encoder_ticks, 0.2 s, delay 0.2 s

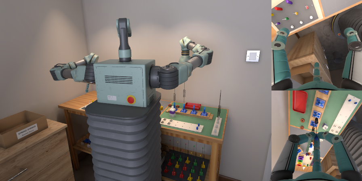R joints 100 29 -83 65 -135 131 10, 607 -225 1125, 0 0 -100, -94 34 0, 7, tips 0 -12 146, 9 5 146, -10 6 145. L joints 65 79 -52 116 -136 130 -102, 374 440 1038, 0 0 -100, 0 -100 0, 142, tips 0 82 147, 71 -41 147, -71 -41 147. Torso joints 410. Base. Camera -825 -401 1446, 88 37 -30, 37 -93 -5
3185,2373,1099,2789,516,3537,2159,7,0,-12,146,9,5,146,-10,6,145,2784,2947,1454,3366,504,3528,891,142,0,82,147,71,-41,147,-71,-41,147,410,0,0,2048

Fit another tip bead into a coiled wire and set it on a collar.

3172,2379,1104,2800,515,3527,2169,0,0,-3,141,-1,-2,140,-1,1,141,2784,2947,1454,3366,504,3528,891,142,0,82,147,71,-41,147,-71,-41,147,410,0,0,2048
